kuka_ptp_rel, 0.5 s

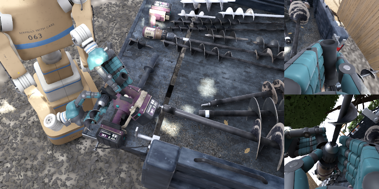R joints 33 -5 74 110 -62 51, 622 105 306, 22 88 43, 71 15 -68, 42, tips 0 -37 180, 43 31 184, 14 31 184, -14 31 184, -43 31 184. L joints 50 -6 125 149 110 -60, 623 197 415, 85 25 -46, 43 -83 36, 22, tips 0 21 194, 43 -27 197, 14 -27 197, -14 -27 197, -43 -27 197. Torso joints 479. Camera 1325 -66 1581, -44 25 -86, 45 89 2

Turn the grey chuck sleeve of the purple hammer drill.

R: PTP_REL {A1 9.34, A2 0.73, A3 -22.99, A4 18.49, A5 -14.09, A6 -23.80}
R: GRIP(27.3)
L: PTP_REL {A1 0.02, A2 -0.14, A3 0.14, A4 -0.17, A5 0.05, A6 -0.15}
L: GRIP(7.2)
